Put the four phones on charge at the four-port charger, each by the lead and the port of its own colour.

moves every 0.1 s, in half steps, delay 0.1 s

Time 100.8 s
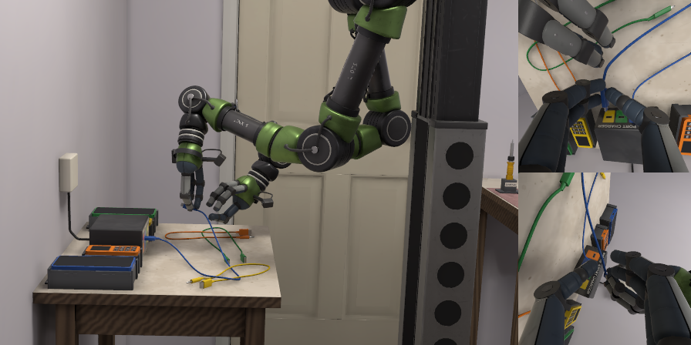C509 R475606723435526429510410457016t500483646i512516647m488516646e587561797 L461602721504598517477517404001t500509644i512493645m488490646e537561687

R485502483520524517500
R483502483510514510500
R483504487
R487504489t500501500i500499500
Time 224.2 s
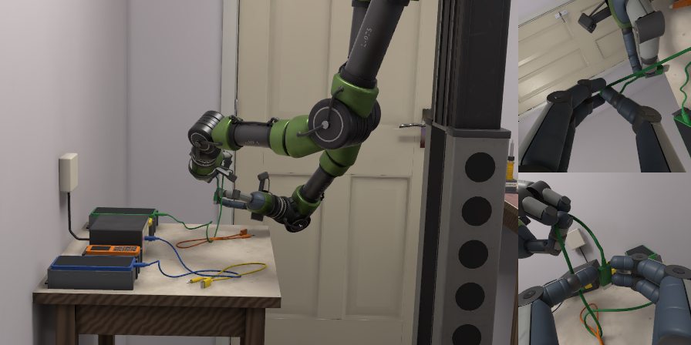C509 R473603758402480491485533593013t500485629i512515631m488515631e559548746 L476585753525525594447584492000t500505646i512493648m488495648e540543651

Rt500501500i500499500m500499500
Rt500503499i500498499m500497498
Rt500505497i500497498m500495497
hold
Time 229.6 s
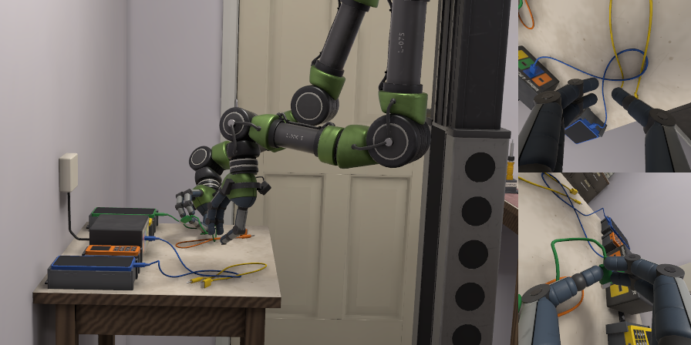C509 R458614729473522406448415495004t500490629i512508630m488514633e534543754 L481608670466592518558536427017t500518646i512484646m488484646e566548632

R478510464538450532500 L505540449488484494500
R477512465538448532500 L503532470
R475512466538448532500t500501499 L502522486
R474514467540448531500
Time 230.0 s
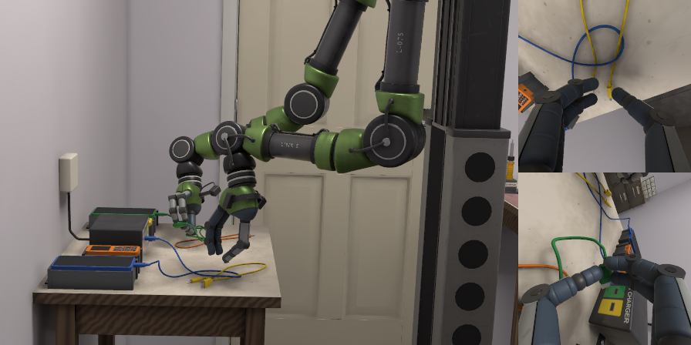C509 R454616723495540409471412463005t500489630i512509630m488514633e529542751 L482615660469595505570526433017t500518646i512484646m488484646e565548633

R473516473534454527500
R472520478525464521500 L503500500
R474520484517476513500m500495497
R480516493t500502499i500499500m500494497
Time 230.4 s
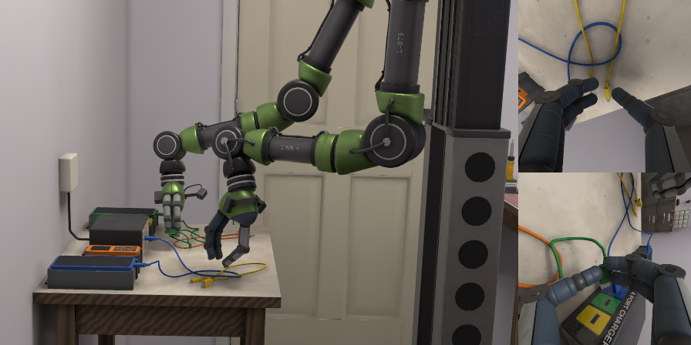C509 R450620719511558419499419441005t500489629i512509630m488513633e523540747 L482616660469595505570526433017t500518646i512484646m488484646e565548633

R488510497
R497504500501500502500
R500500500
Rm500495497
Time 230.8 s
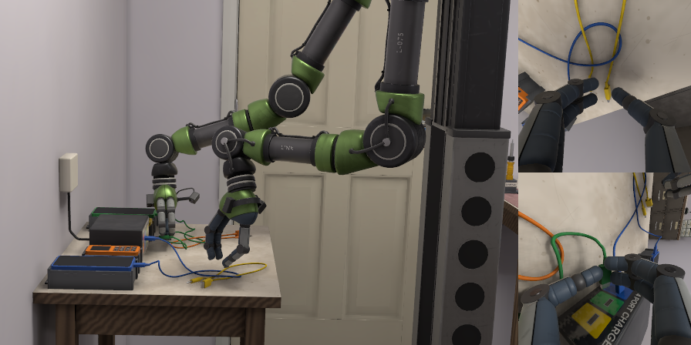C509 R447622718514561422504421438004t500489629i512508630m488513633e519538746 L482616660470595505570526433017t500518646i512484646m488484646e565548633

hold
Rt500501500
Ri500501500
R500498500506500501500
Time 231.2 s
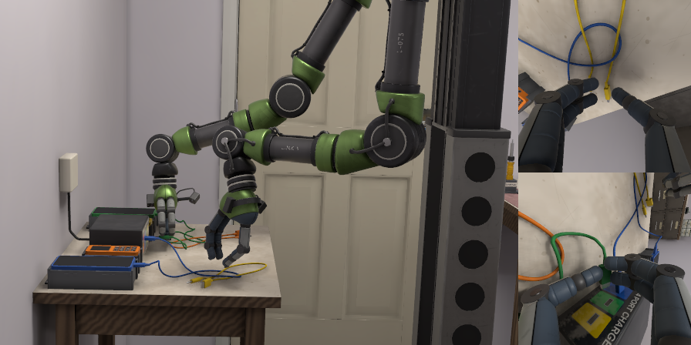C509 R447622718514562422504421438004t500489629i512508630m488513633e519538746 L482616660469595505570526433017t500518646i512484646m488484646e565548633

R499496498511498502500
R499494498521496505500
R499494498528494507500
R496492498533494508500
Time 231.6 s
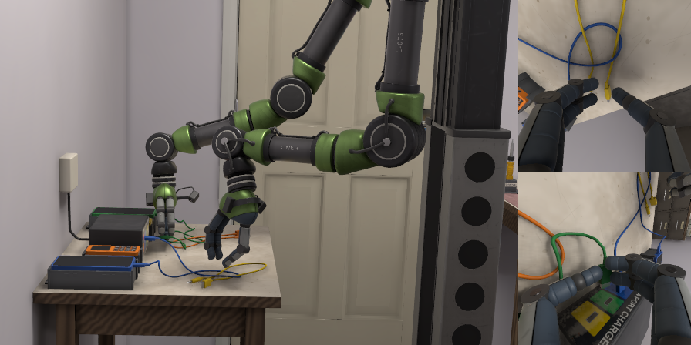C509 R447622718514566426505425434005t500489630i512509630m488513633e520538745 L482616660469595505570526433017t500518646i512484646m488484646e565548633

R496494498535494507500
R490494497529494506500
R486496498521496505500
R484496499
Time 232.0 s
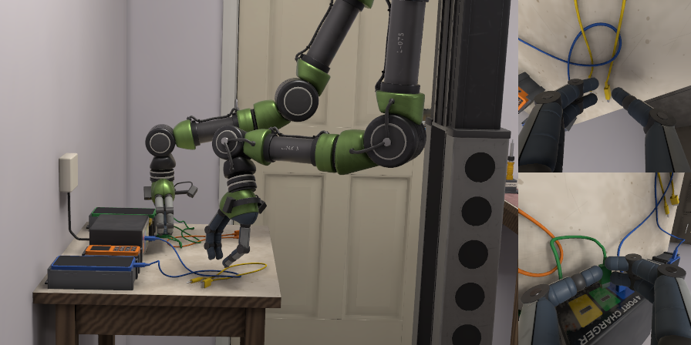C509 R446622718513579441511439421005t500489630i512509630m488513633e522540741 L482616660469595505570526433017t500518646i512484646m488484646e565548633

R487498499506498501500
hold
hold
hold
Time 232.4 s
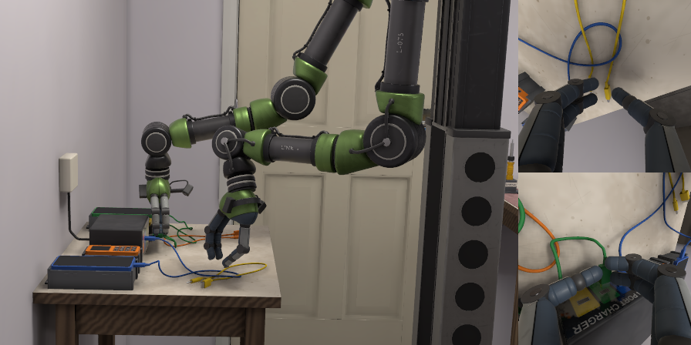C509 R443622718513582445513443418005t500489630i512509630m488513633e520539740 L482616660469595505570526433017t500518646i512484646m488484646e565548633

hold
hold
R497498500500502503500
R494498499
R493498500
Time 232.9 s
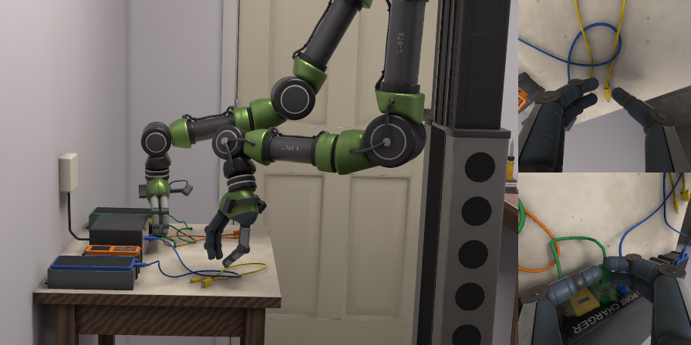C509 R443622718512582445513444418005t500489630i512509630m488513633e520539740 L482616660469595505570526433017t500518646i512484646m488484646e565548633

R490498500
R488496501
R487496499
R487496499
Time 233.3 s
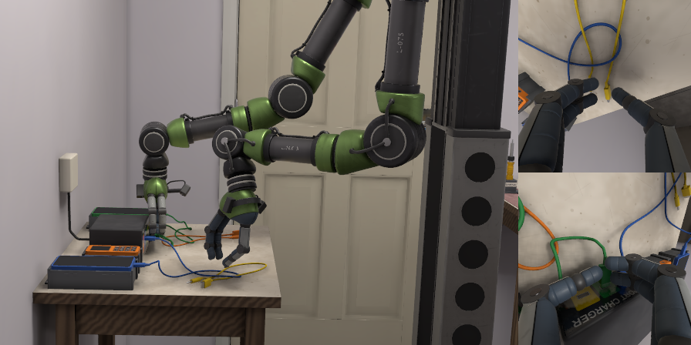C509 R441621718512582445513443419005t500489630i512509630m488513633e519538740 L482616660469595505570526433017t500518646i512484646m488484646e565548633

hold
R494498499
hold
hold
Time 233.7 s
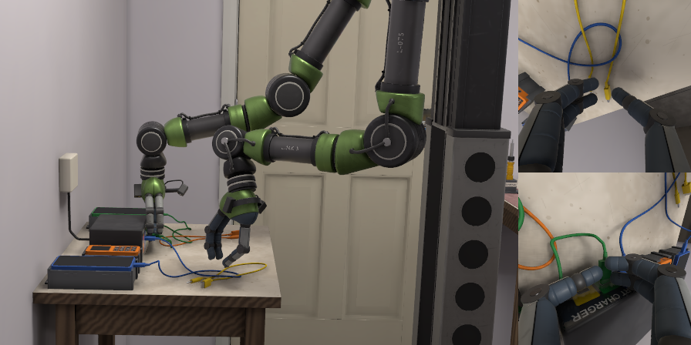C509 R440621718512582445512443418005t500489630i512509630m488513633e517537740 L482616660469595505570526433017t500518646i512484646m488484646e565548633

R497496500
hold
hold
hold
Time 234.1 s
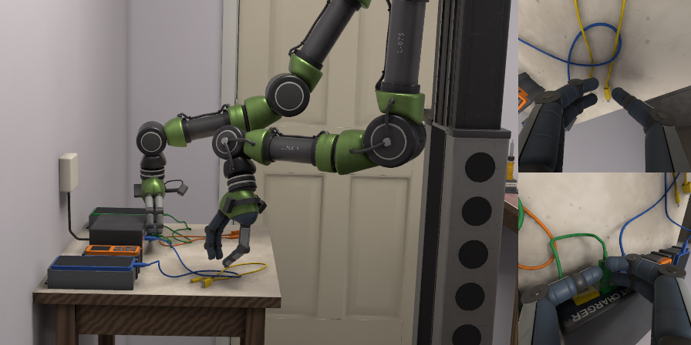C509 R440621718512582445512443418005t500489630i512509630m488513633e517537740 L482616660469595505570526433017t500518646i512484646m488484646e565548633

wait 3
L495498521504496505500t500497499i500501500m500501500
L489496545510490510500t500495498i500503499m500503499
L480494581516484518500t500498500i500501500m500501500
L473494609520478525500t500497499i500503499m500503499
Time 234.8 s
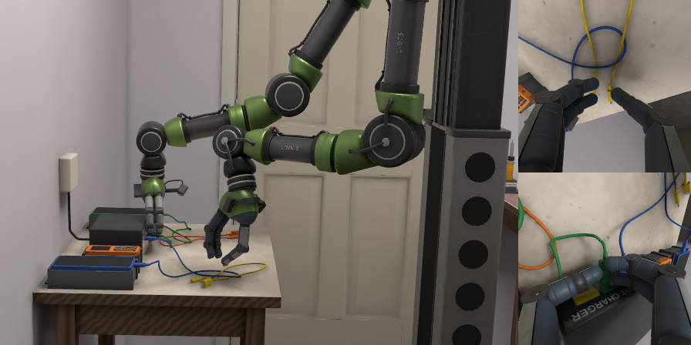C509 R440621718512582445512443418005t500489630i512509630m488513633e517537740 L481616663467594506570529435014t500515645i512485646m488485646e564548633

L469492627524474530500t500502501i500499501m500500501
L467492635527472530500
L467492635528472532500
L467492635528472532500
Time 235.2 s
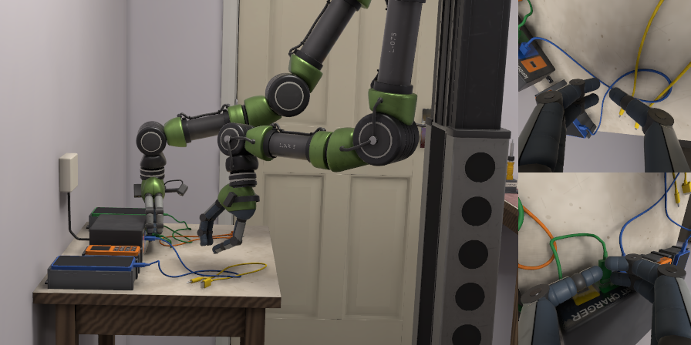C509 R440621718512582445512443418005t500489630i512509630m488513633e517537740 L476615683451587511573547450013t500515645i512485647m488485647e560548636

L467492635528472532500
L465492635530472530500
L460500628528474529500
L455508615524476527500
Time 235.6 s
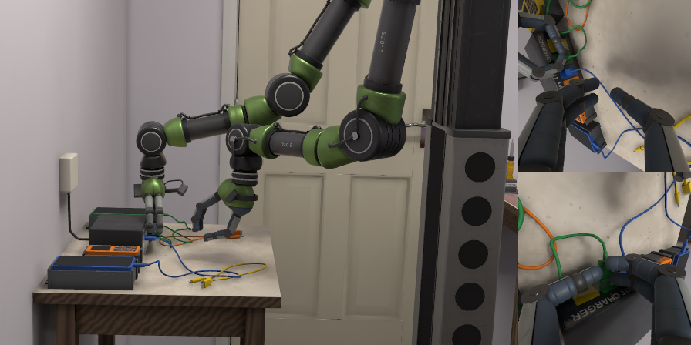C509 R440621718512582445512443418005t500489630i512509630m488513633e517537740 L469614706434574514569567471014t500516645i512485647m488485647e554547643

L451518585518482521500
L451526555513488515500
L460524527
L473518510
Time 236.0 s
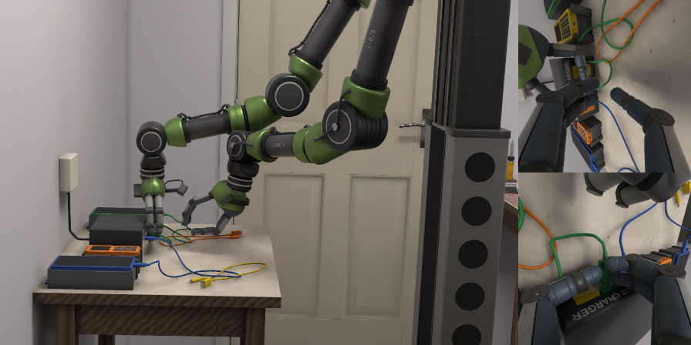C509 R440621718512582445512443418005t500489630i512509630m488513633e517537740 L461616722423563513562578487014t500516645i512485647m488485647e547544654

L486510501
hold
hold
hold
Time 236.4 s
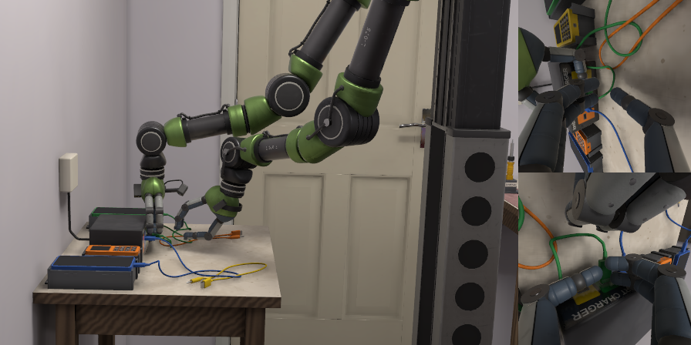C509 R439621718512582445512443418005t500489630i512509630m488513633e517537740 L457619724422562514561579489014t500516645i512485647m488485647e544543656

R503496498 L505496494500510503500
R509496499 L511492487499524506500
R519496499500502500500 L520486476498542511500
R527496500498504497500 L524482468499556516500
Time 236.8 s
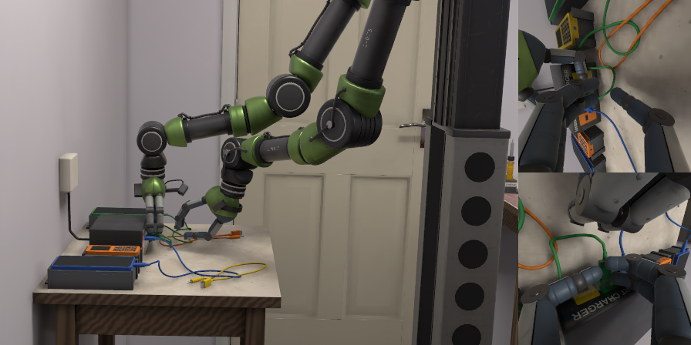C509 R440621718511582444512443419005t500489630i512509630m488513633e517537740 L458618723423560520558580484014t500516645i512485647m488485647e545544655

R533494501490516490500 L527480463500564517500
R533490501480528483500 L529478462499568518500
R534490502475538476500 L527476463499570518500
R531488502471540474500 L524476462499570518500
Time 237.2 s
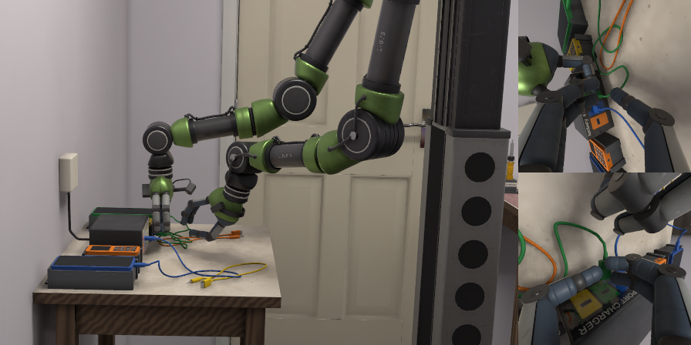C509 R445620718510578438500437422005t500489630i512509630m488513633e521539742 L462615717430553547541584465014t500516645i512485647m488485647e555547643

R530488503470542472500 L523476463499570518500
R530488503470542472500 L521476465500570520500
R531488502472542471500 L521474465500570520500
R533488501472542471500 L521474465499570518500
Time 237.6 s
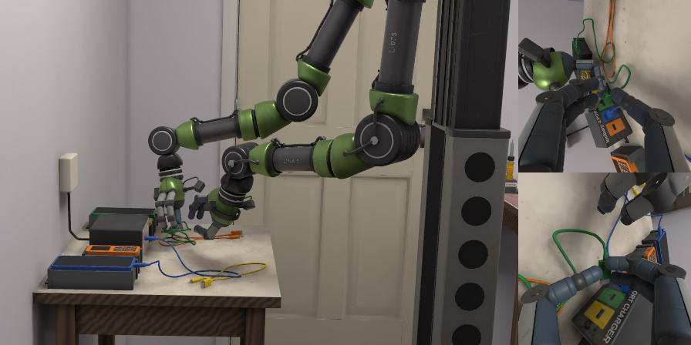C509 R449618718504564424471428437005t500489630i512509630m488513633e523540745 L466610712450547572514587453014t500516645i512485647m488485647e562548635

R534488500470542472500 L520470466499570518500
R533488501470542472500 L519472469499570518500
R533488501470542472500 L518470470499570518500
R533486501470542472500 L516470468499568518500
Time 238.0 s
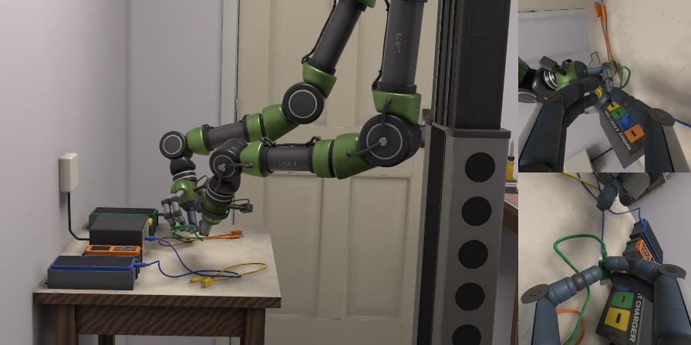C509 R455616718493550414446426461005t500489630i512509630m488513633e528542748 L470606707478544587485587452014t500516645i512485647m488485647e563548634

R534488500470542472500 L516468468499566518500
R533488498471542474500 L516468468500562517500
R535488497470542472500 L516472474499544513500
R533488498471542474500 L512480479
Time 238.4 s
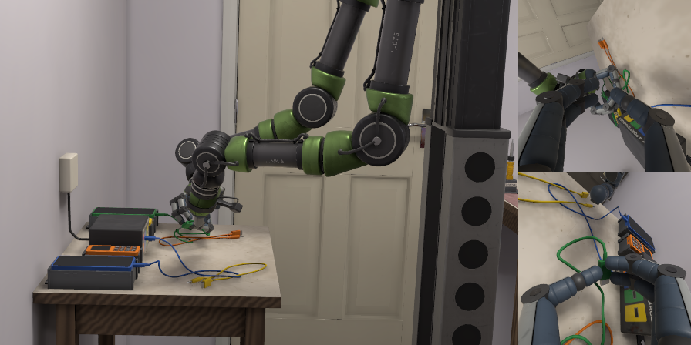C509 R460614718478537410428432489005t500489630i512509630m488513633e535544749 L473600702508544590460584462014t500516645i512485647m488485647e559548635

R533486498471540474500 L511488487
R534486500474538474500
R530488498480528483500
R525490497
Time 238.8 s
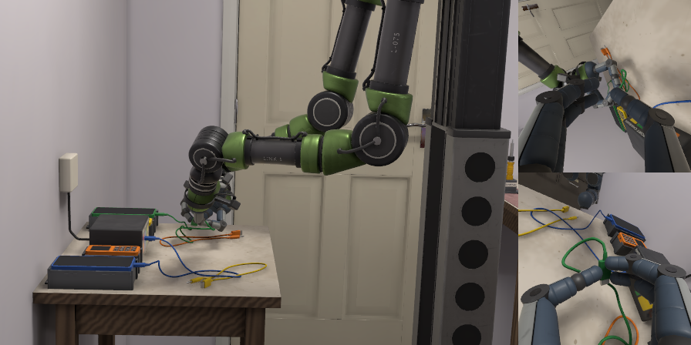C509 R465611718462528412419444518005t500489630i512509630m488513633e544546748 L474598700512544589456583465014t500516645i512485647m488485647e558548635

hold
R507496500
hold
hold
